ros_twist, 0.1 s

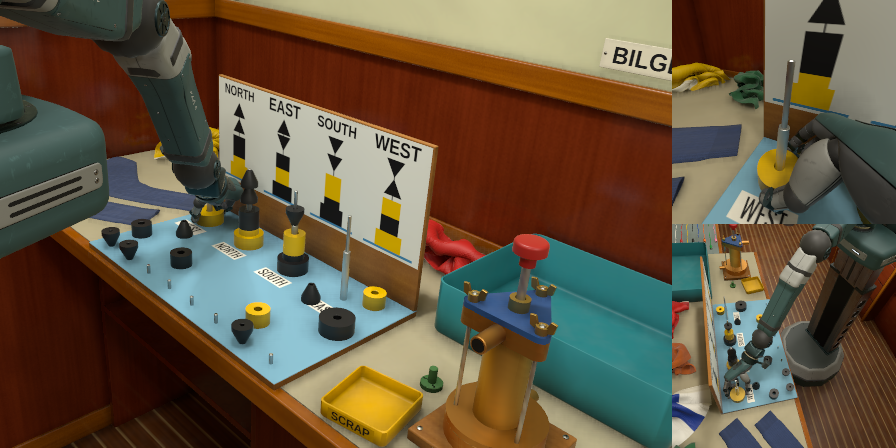R 756 246 852, 21 54 -82, 94 -35 0, 33, tips 14 14 124, 14 79 126, 6 45 63. Camera -267 -483 1400, 83 37 -41, 43 -90 6

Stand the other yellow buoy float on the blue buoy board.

twist: {linear: {x: -0.002, y: 0.002, z: -0.010}, angular: {x: 0.00, y: 0.00, z: 0.00}}
gripper: {position: 0.036}
thumb: {thumb_x: -0.004, thumb_y: -0.022, thumb_z: 0.000}
index: {index_x: -0.002, index_y: 0.025, index_z: 0.001}
middle: {middle_x: 0.000, middle_y: 0.000, middle_z: 0.000}
